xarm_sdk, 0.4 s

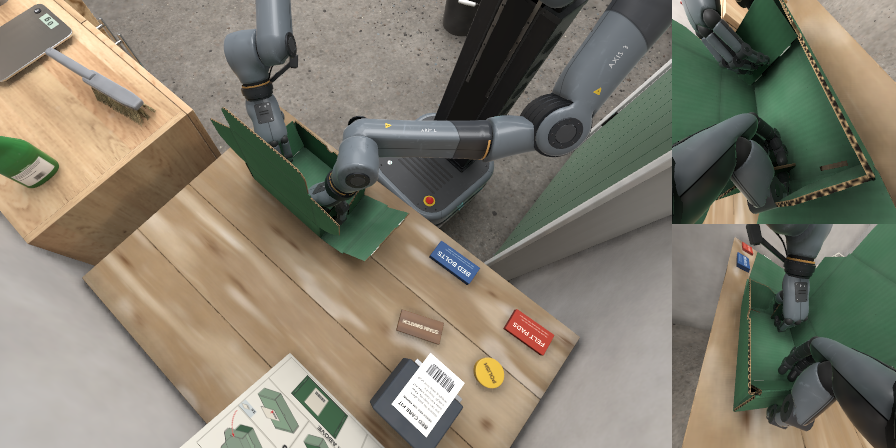R 603 -115 45, -1 0 -100, 45 89 -1, 46, tips 17 16 124, 26 78 125, 6 78 124, -17 92 121. L 626 84 3, 13 38 -92, -49 83 27, 0, tips 13 -29 109, 24 -42 100, 6 -45 64, -14 -43 56. Base. Camera 782 320 754, -20 -27 -94, -76 64 -2
right.set_servo_cartesian([602.8, -115.2, 44.9, -179.6, -0.3, 153.5])
right.set_gripper_position(405)
right.move_thumb(16.9, 15.6, 123.5)
right.move_index(26.4, 78.1, 125.0)
right.move_middle(5.6, 77.5, 124.5)
right.move_ring(-16.7, 92.2, 121.1)
left.set_servo_cartesian([625.7, 83.6, 2.7, 163.7, 17.1, -154.3])
left.set_gripper_position(0)
left.move_thumb(13.0, -28.6, 109.3)
left.move_index(23.7, -41.9, 100.3)
left.move_middle(5.6, -44.8, 63.6)
left.move_ring(-13.6, -43.1, 56.0)
base.move(0.0, 0.0, 0.0)

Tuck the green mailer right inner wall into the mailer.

right.set_servo_cartesian([606.9, -117.9, 40.3, -179.9, -0.7, 165.1])
right.set_gripper_position(337)
right.move_thumb(16.9, 20.1, 123.5)
right.move_index(25.1, 68.7, 125.0)
right.move_middle(5.6, 79.3, 124.4)
right.move_ring(-16.6, 92.3, 120.6)
left.set_servo_cartesian([623.0, 85.2, -14.5, 163.0, 16.4, -154.8])
left.move_thumb(19.1, -52.4, 98.4)
left.move_index(22.7, -36.2, 100.1)
left.move_middle(5.6, -44.3, 64.0)
left.move_ring(-13.5, -43.0, 56.0)
